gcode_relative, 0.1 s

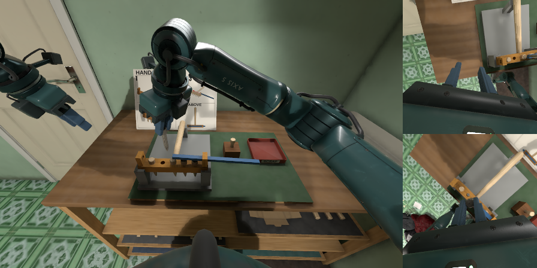R 431 108 1066, 19 29 -94, 84 -55 0, 18. L 441 336 1071, 31 -13 -94, -38 -93 0, 40. Base. Head 1 39. Camera 115 2 1302, 78 1 -63, 2 -100 0

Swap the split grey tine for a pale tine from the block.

T1 G91 G1 X4.9 Y-20.1 Z1.9 A0.1 B0.0 C-2.9 S0.0
T2 G91 G1 X5.2 Y-21.1 Z-3.1
